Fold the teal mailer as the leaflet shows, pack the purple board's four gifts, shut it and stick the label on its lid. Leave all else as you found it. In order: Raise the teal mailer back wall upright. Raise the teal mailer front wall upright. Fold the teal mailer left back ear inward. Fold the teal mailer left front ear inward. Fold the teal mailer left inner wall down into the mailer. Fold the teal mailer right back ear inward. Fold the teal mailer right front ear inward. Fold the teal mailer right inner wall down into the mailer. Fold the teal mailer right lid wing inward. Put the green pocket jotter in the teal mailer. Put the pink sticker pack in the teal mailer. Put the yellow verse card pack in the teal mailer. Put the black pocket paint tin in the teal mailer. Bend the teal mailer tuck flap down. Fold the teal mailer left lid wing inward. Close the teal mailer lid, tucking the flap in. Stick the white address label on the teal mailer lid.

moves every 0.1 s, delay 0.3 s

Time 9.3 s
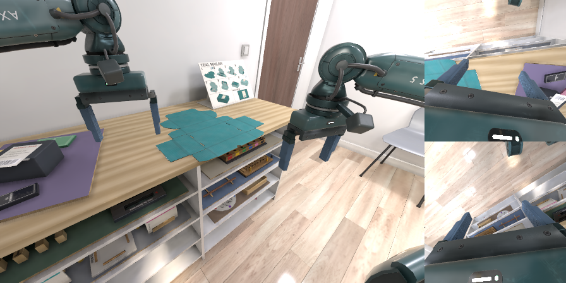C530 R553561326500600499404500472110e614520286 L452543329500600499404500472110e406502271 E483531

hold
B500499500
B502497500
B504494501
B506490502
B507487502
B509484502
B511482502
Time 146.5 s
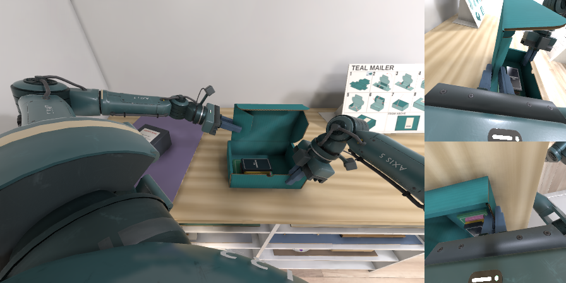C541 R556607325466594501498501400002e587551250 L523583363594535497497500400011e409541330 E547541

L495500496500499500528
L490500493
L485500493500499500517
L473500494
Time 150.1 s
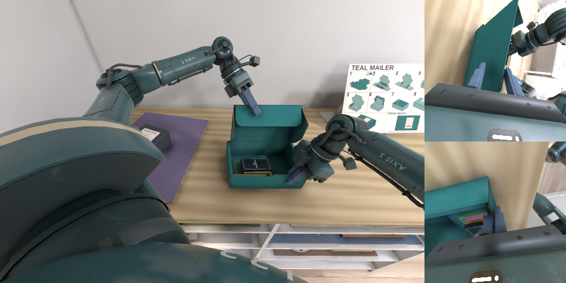C541 R556607325465594501499501400002e587551250 L534569361553573456500449414041e440542348 E547541

hold
hold
hold
hold
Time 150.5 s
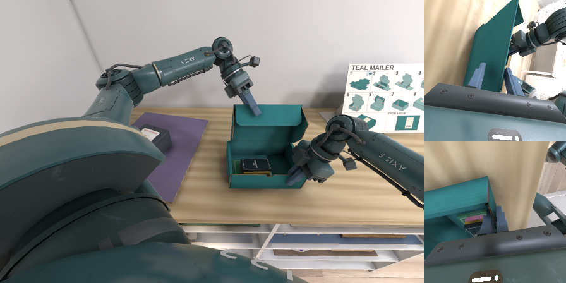C541 R556607324465594501499501400011e587551250 L534569362553573456500449414041e441542348 E547541

hold
R500496500 L500502500502500500500
R501477500500501500500 L500502495505501500500
R502459497500502500496 L500502489509502500500
R509463488 L500503484514502500500
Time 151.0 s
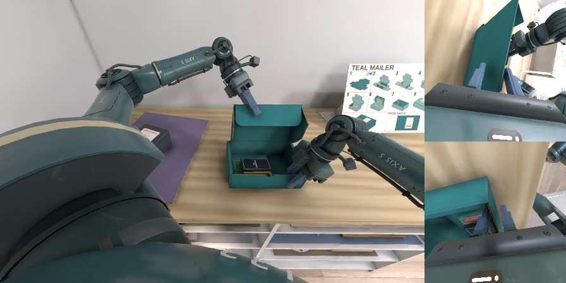C541 R556607324465594501499501400025e587551250 L534569362553573457500449414041e440542348 E547541

R518476480501499500496 L500504482518501500500
R524483479506494500500 L500507479520501501500
R528484483512487498495 L500510476523501502500
R531487489519479497500 L500514475523501503500
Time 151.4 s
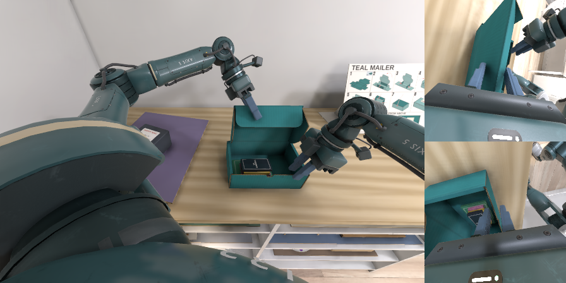C541 R558594322466594502498501400021e592544248 L534570357552578465498460408041e437542347 E547541

R534488493526473496496 L500517474523501504500
R534490498528472495500 L500520477522500505500
R535491503529471495500 L500522478522500505500
R534494509529471495500 L500522482520499504500
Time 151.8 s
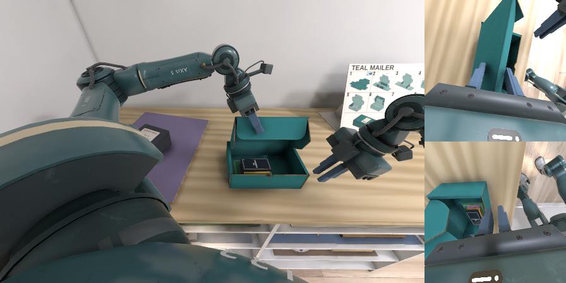C541 R572586314467593516522524405008e606543230 L534575346550587497498497400042e432540345 E547541

R534496513529471494492 L500522486517499504500
R532498517529470494500 L500520489514499504500
R528499519527472495500 L500518491510498504515
R516501513517483497500 L500513491500498504500
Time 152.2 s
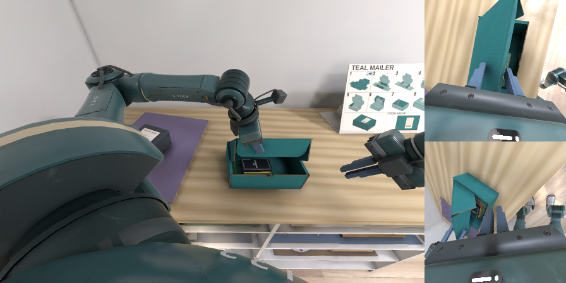C541 R585583315463585538555553436007e611548221 L533583338544586523498527404042e437542347 E547541

R505500505506494498500 L500507490491499503530
R500499501501499499500 L500504491488500501500
L500505491490500501500
L500508492e499499501
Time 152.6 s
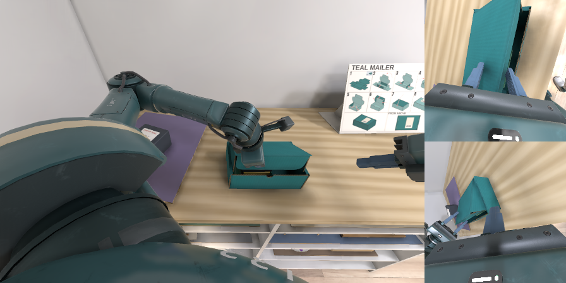C541 R596582322451570551575564483000e609555221 L533590333538586534498538408058e445545349 E547541

L500511494499500500500
L500515495
L500518495
L500517497501500500500
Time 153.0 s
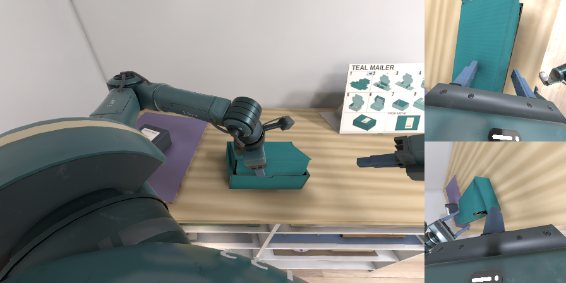C541 R596582322451570551575564484000e609555221 L533592330537589525498528404074e445545349 E547541

L500514498
L500509499
hold
hold
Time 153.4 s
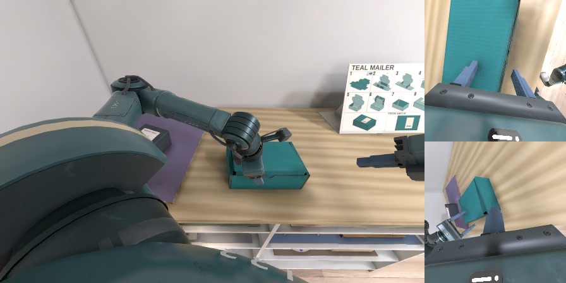C541 R596582322451571551575564483000e609555221 L533599328537589526498529404074e446548349 E547541

hold
L500483500
L500466500500500500470
L500459500
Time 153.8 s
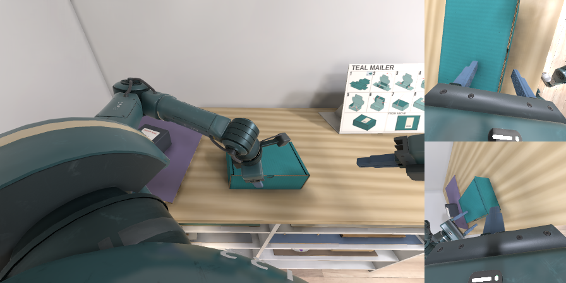C541 R596582322451571551575564483000e609555221 L533601328538589527498530405074e446549349 E547541

L501463500
L501477501
hold
hold
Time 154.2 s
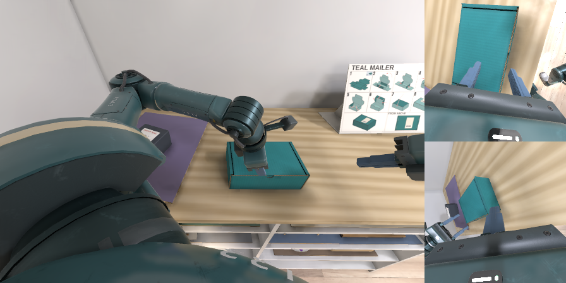C541 R596582322451571551575564483000e609555221 L533585328538589527498530405051e447543350 E547541

hold
L500500500 B500499501
B499495507
B497488517
B495480529
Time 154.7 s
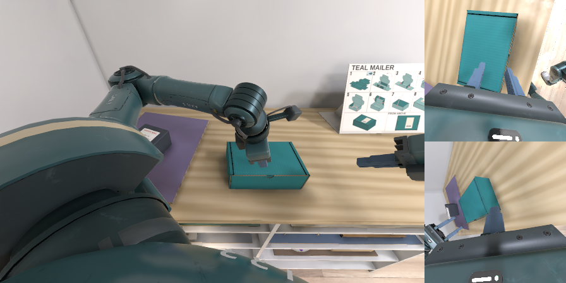C541 R596582322451571551575564483000e609555221 L533583328537589527498530405044e447542350 E547541

B494474537
B494471541
B494471541
B495475536
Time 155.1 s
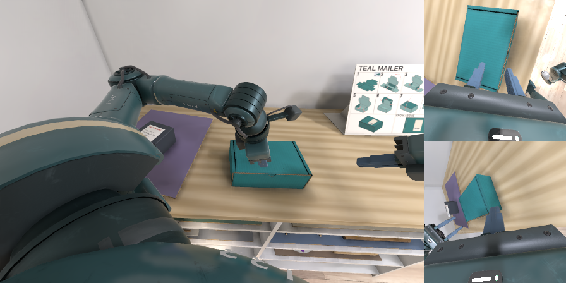C541 R596582322451571551575564483000e610555222 L533583328538589527498530405044e446542348 E547541

B496481527
B497489515
hold
hold
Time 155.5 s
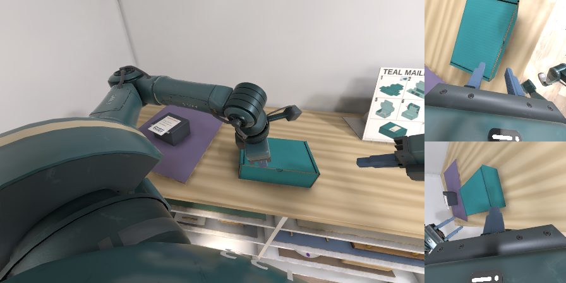C541 R596582322451570551575564483000e610555222 L533583328538589527498530405044e446542349 E547541

hold
hold
hold
L482490506502502502497
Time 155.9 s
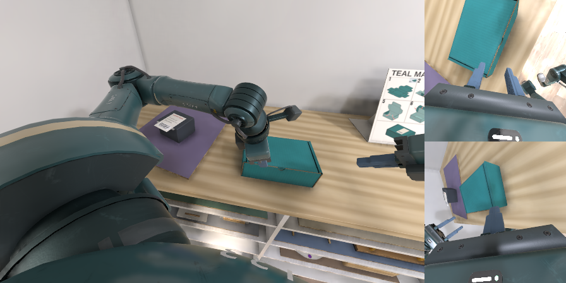C541 R596582322451571551575564483000e609555221 L533583328538589527498530405044e447542350 E547541

L464481512503505503497
L455482516502507505500
L455489519500507506500
L456495522501507505500
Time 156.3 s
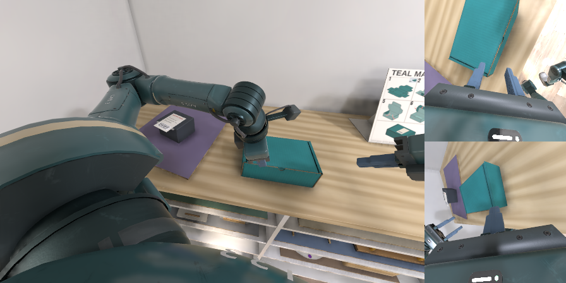C541 R596582322451570551575564483000e609555221 L528580330536589528495531405041e437540347 E547541

L455498524503507503500
L456501524504507501500
L456501525505507501500
L456501525508506501500e459499451
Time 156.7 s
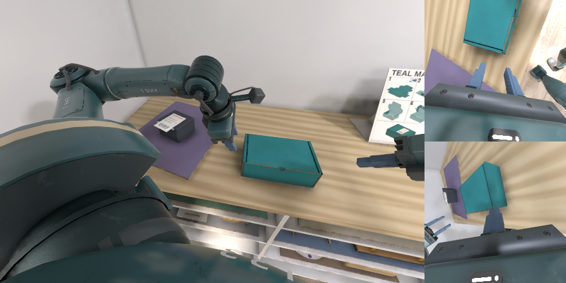C541 R596582322451570551575564483000e609555221 L508576339534591525483532407041e413538334 E547541

L456501524511505500500e465502448
L456501524512504501500
L456502524512503502500
L456502524510504503500
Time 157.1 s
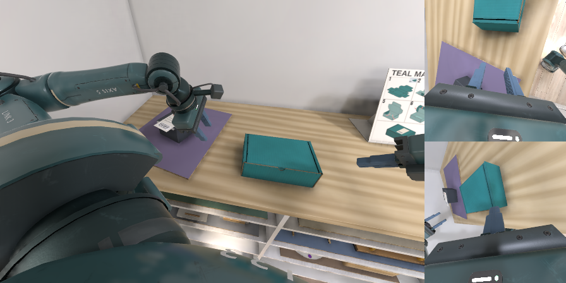C541 R596582322451570551575564483000e609555221 L491576348536589529475539411041e398537318 E547541

L456501524508505504500e490504467
L456501524506505504500
L457502524505505504500
L458506525506505504500
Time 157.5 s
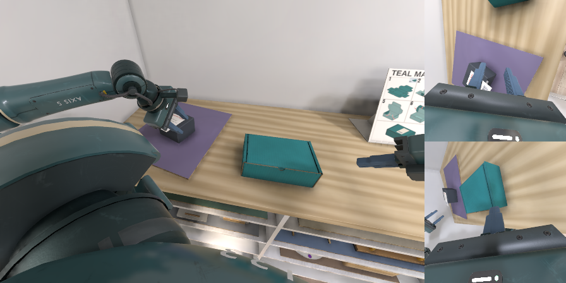C541 R596582322451570551575564483000e609555221 L470577361537583542468554422041e387538293 E547541

L461511526506505504500e497506489
Re500502500 L473524524506505504500e500509499
L487533520505505504500e501508505
L495524512504503503500
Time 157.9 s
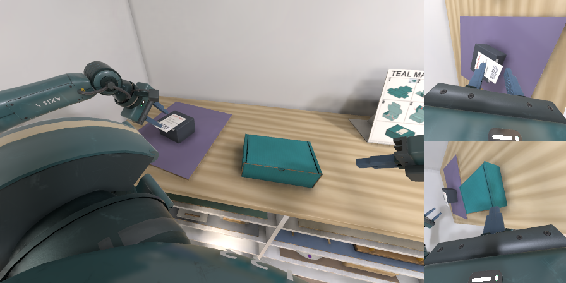C541 R596582322451570551575564483000e609555221 L451580372537580547460559430041e385540286 E547541

hold
L500500499500500500500
hold
hold
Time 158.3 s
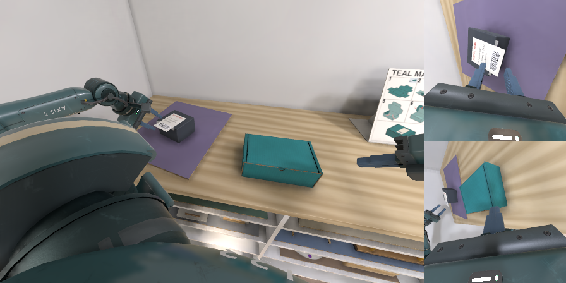C541 R596582322451571551575564483000e609555221 L446589379536579550454562436041e386541287 E547541

L504509505503500498500
L508517510507500495500
L510519512508500494500
L509516512507500495497
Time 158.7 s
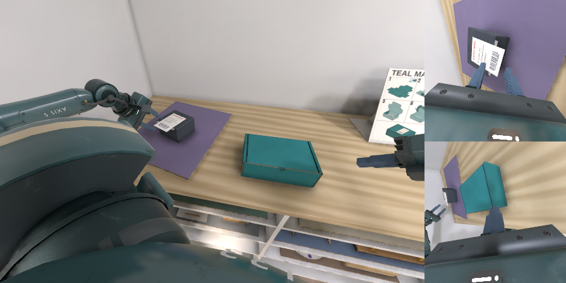C541 R596582322451571551575564483000e609555221 L446589379537578550454562437041e386542288 E547541

L506507508
L503499504501500499487
L500494501
L499494499500500500484
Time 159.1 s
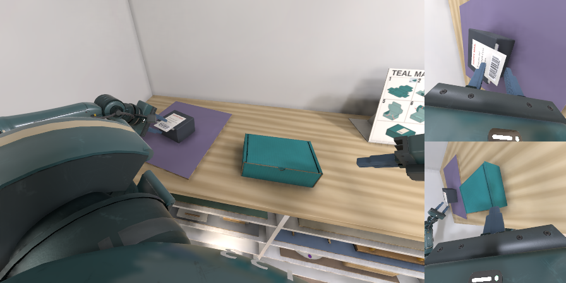C541 R596582322451571551575564483000e609555221 L450597384542570558459572443038e386545290 E547541

L499495498
L499495499500500500484
L500495500
L501496501
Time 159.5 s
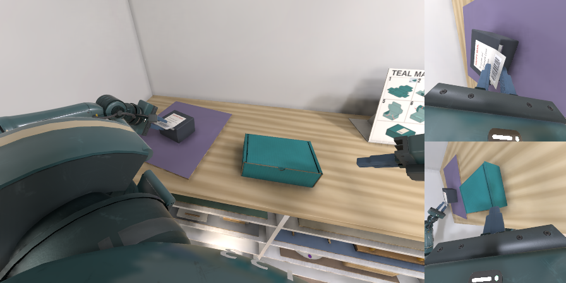C541 R596582322451571551575564483000e609555221 L450595384542569558460572444016e386544290 E547541

hold
L500499499499500501500
L501493501497500502500e501500505
L503485504494500504500e502497512
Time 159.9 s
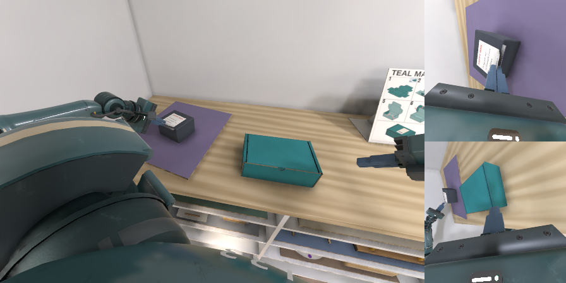C541 R596582322451571551575564483000e609555221 L450593385542569559460572444000e386544290 E547541

L506477509489500508500e507489529
L508473513484500512500e514486546
Re500500499 L511467516480499515500e524488558
L513463514479498515500e532492560
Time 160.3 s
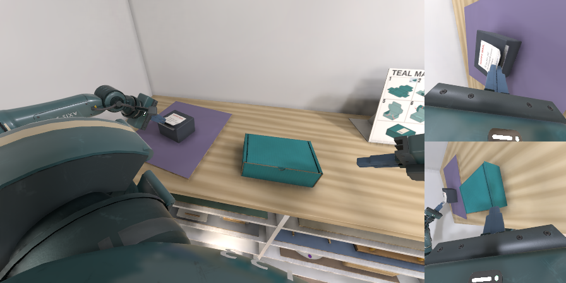C541 R596582322451571551575564483000e609555221 L451588386539575554456566439000e388541296 E547541

L520464503489497508500e525497541
L528467492501496502500
L535479485507495499500
L543489483508494498500
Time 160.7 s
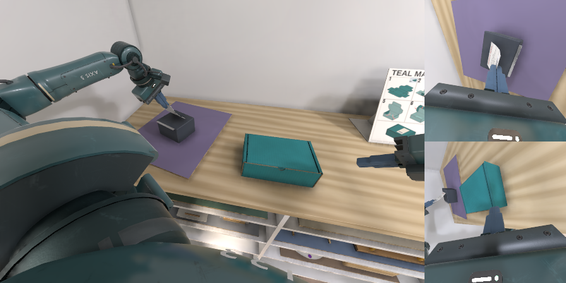C541 R596582322451571551575564483000e609555221 L455576391523592532446540425000e396538315 E547541

L547497482507494497500
L548500482507495497500
L547501482507495497500
L547501481508495497500
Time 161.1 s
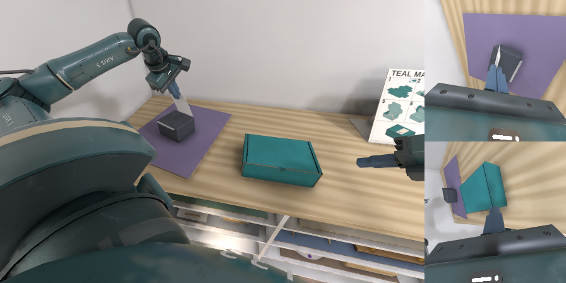C541 R596582322451571551575564483000e609555221 L470566385519590539452543424000e401538322 E547541

L547501481508496497500
L547500481507496496500
L547500481506495496500
L547501481507495496500
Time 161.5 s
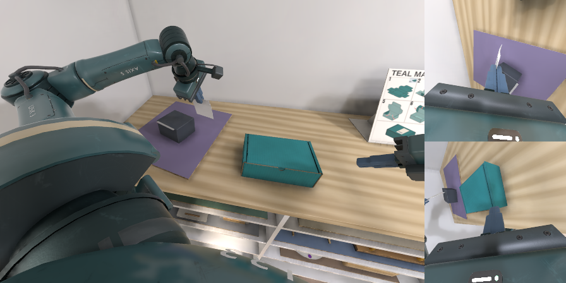C541 R596582322451571551575564483000e609555221 L494566376519583552460555426000e413538334 E547541

L547501481507496496500e551502525
L547501481507496496500e556500522
L547500482507495496500e559501517
L547501482507496496500e560502512
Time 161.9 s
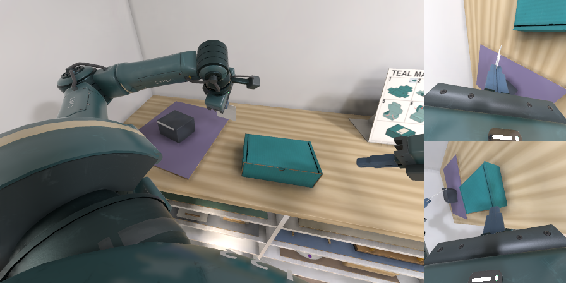C541 R596582322451571551575564483000e609555221 L511566369519577561468563430000e427539343 E547541

L547501480507496496500e561499507
Re500500499 L546502480507496496500e559488501
L546504481507496496500e557478496
L545508482507497496500e555479491
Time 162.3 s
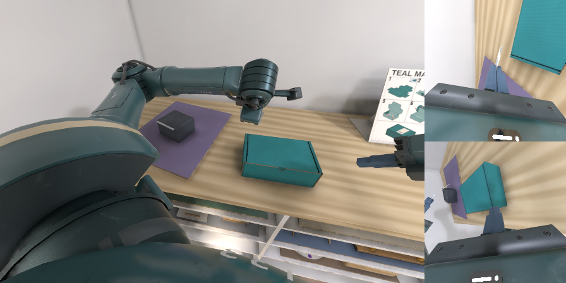C541 R596582322451571551575564483000e609555221 L532566360519569570476572435000e453540351 E547541

L539520483507497496500e550483488
L529529487507497496500e541487487
L516521493e523494492
L505506498501500499500e506500498
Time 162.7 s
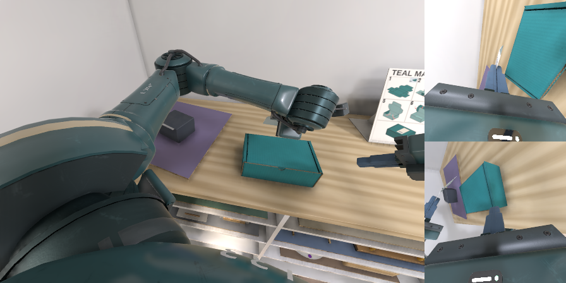C541 R596582322451571551575564483000e609555221 L552568352518559579484581443000e479533349 E547541

L499501500e500501500
Le499499500
hold
hold
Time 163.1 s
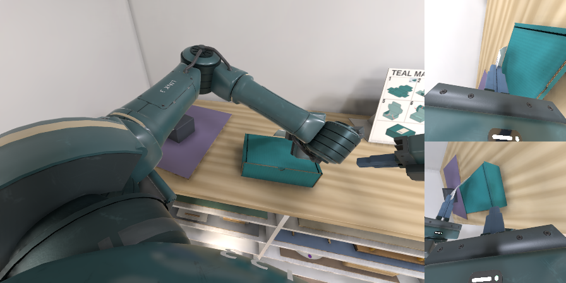C541 R596582322451571551575564483000e609555221 L560576349517553583489585448000e491530345 E547541

R492501522501501500500 L499513495e505497498
R484503544503502499500 L498525491e511495495
R477505552503502499500 L498526489e513496494
R475505549503502499500 L498521488e513500494
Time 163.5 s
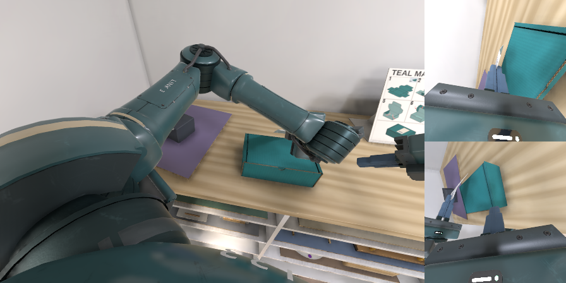C541 R596582323451570552575564483000e608555224 L560576349517553583489585448000e492529345 E547541

R471507545503502499500 L498518488e511500495
R467510542503502499500 L498517490e513499493
R461512536503502499500 L499515492e510501495
R459514528503502499500 L499513495
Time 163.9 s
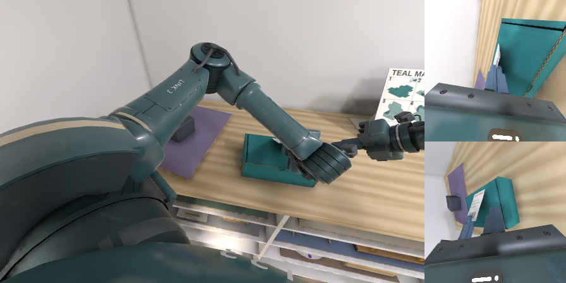C541 R586584345453568556575565484000e595553243 L559587344517553583489585449000e497528342 E547541

R468519517 L499512497
R479522508 L500510499
R490520502
R496516500 L500501499
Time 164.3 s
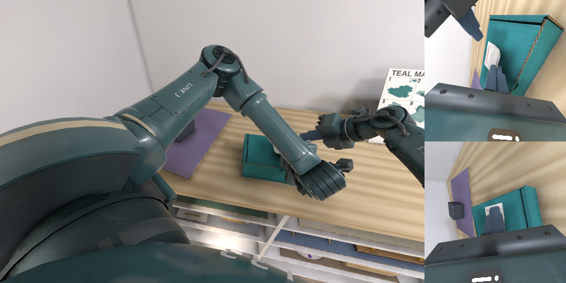C541 R570590359455567559575564485000e583555252 L558594341517553583489585449000e501530341 E547541

R500511499
L500501499499500500500
hold
R500509500499500499500
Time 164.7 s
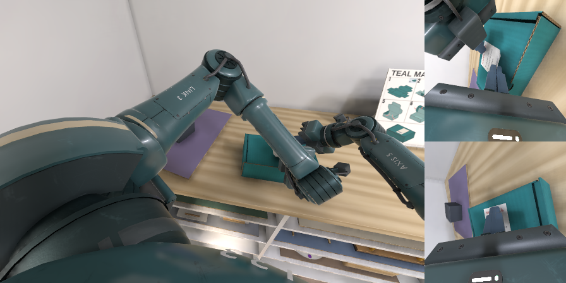C541 R566596360455566561575565485000e582558253 L558596341517552584489585449000e501531341 E547541

hold
hold
L500498499499500500511
L500496499
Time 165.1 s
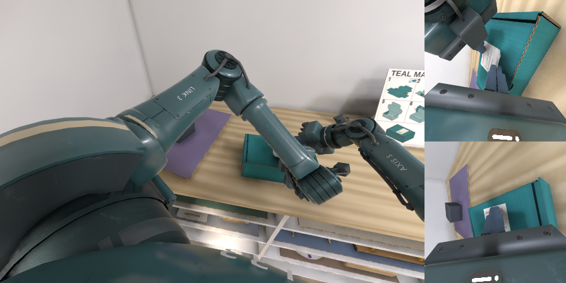C541 R566596360455565561575565486000e582558253 L558596341517553583489585449000e501531341 E547541

L499493494
L498491488
L497488484e507489494
L495487482500500500506e509481491
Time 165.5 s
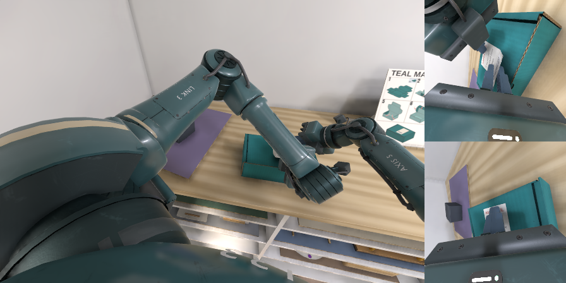C541 R566596360455565561575565486000e582558252 L558595341517553583489585448011e501530341 E547541

L483483483e503473492
R500508500 L470480486499500500507e492469496
R500501500 L460481493e482468500
R500494500498500498510 L456487500500499500507e477473503
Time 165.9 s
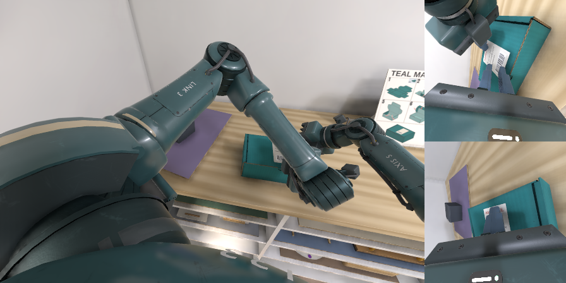C541 R566596360455565561575565486000e582558253 L557590334517553583489585448017e503526339 E547541

R498494500497500487500 L453489504500498501500e472481507
R497497500495500476517 L451490505500497502506e469487509
R496500501494500471500 L452492507500490507500e479484502
R496501501494500469509 L452493509500482512507e489479495
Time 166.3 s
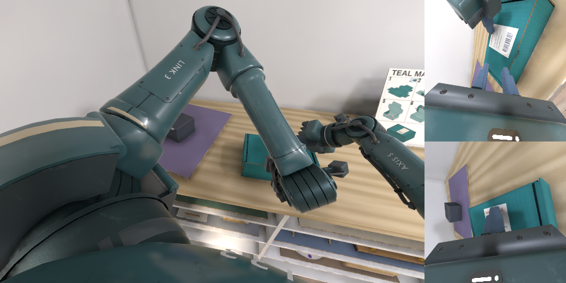C541 R566595360456567560576564485002e582557252 L541582330517553583490585448031e497513338 E547541

R496501500494500470500 L453493509498479513500e488476492
R496501500495500473500 L453493510496480513506e480479494
R497506501497500483500 L452494511493481513500e469489502
R499511500 L456495509491483511500
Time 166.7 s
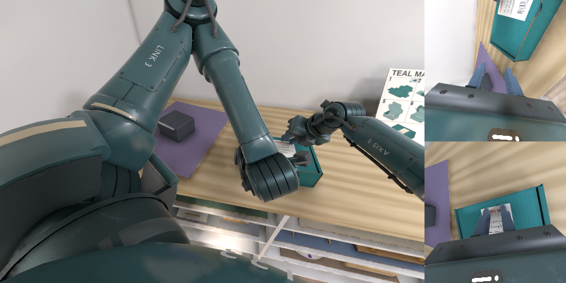C541 R564595360492585553596521481027e577545258 L517578334496554584489583446044e485503338 E547541

R501509500 L474497505494489507500
R501505499 L492499502
R501499498499500500500
R500494495
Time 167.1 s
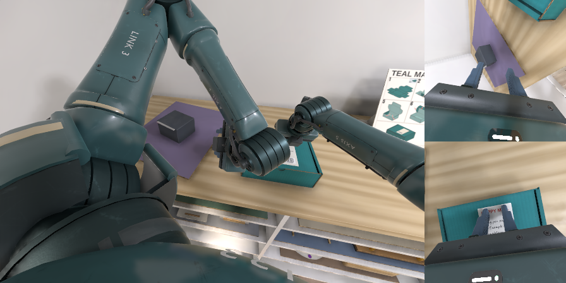C541 R563597360510586549598500480027e573544260 L499576337468559574491576436050e474500340 E547541

R496494484 L500500500
R494499473
R496507478
R498511490
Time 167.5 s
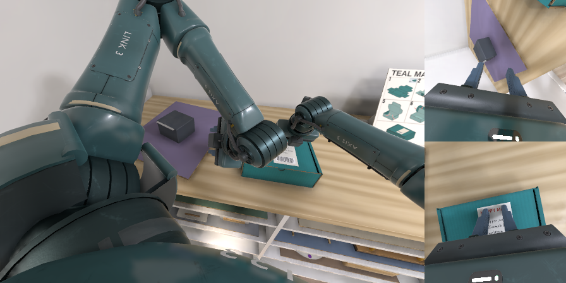C541 R563596359510587549598500480027e574543259 L497575338463559572491575434050e472500340 E547541

R499509497
R499505498
R499500497
R498495494
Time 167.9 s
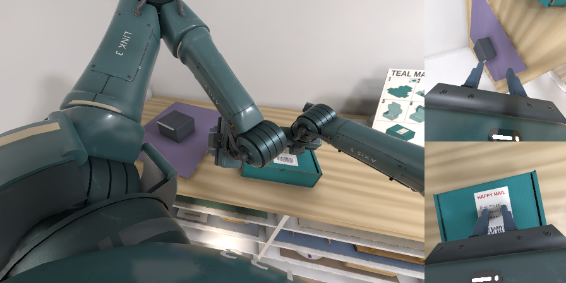C541 R561598351510586549598500480027e582542255 L497575338463559572491575434050e472500340 E547541

R497494483
R495498473
R496507478
R498512491
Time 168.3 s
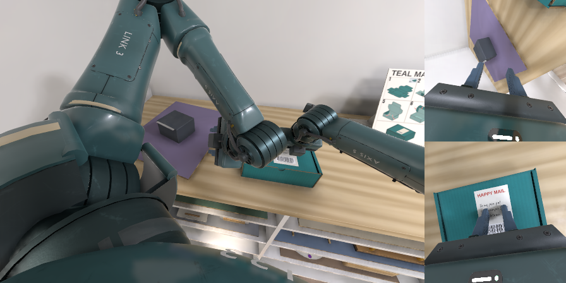C541 R561596349510587549598500480027e585540253 L497575338463559572491575434050e472500340 E547541

R499509498
R500505499
R499496500
R501485499499500500523
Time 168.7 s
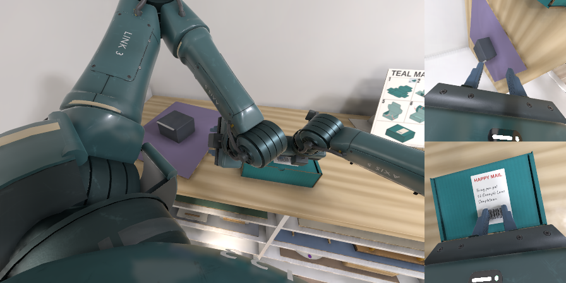C541 R559598342510586550598500480027e589540250 L497575338463559572491575434050e472500340 E547541

R506469497
R513462493
R523466488
R531474483
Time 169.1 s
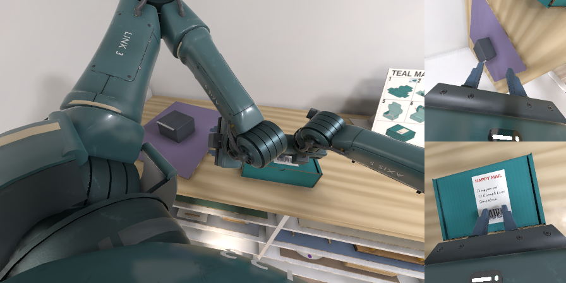C541 R560593341510587549598500480037e591536248 L497575338463559572491575434050e472500340 E547541

R536481480
R539486479
R539490479
R537493479
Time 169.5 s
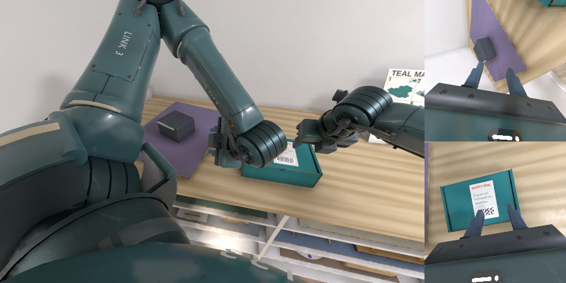C541 R569581336510586549598500480050e596531242 L497575338463559572491575434050e472500340 E547541

R523496487
R508499496
hold
hold
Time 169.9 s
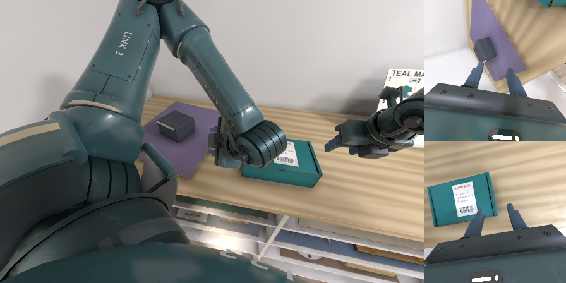C541 R587575326510586550598500480050e607530228 L497575338463559572491575434050e472500340 E547541

hold
hold
hold
hold
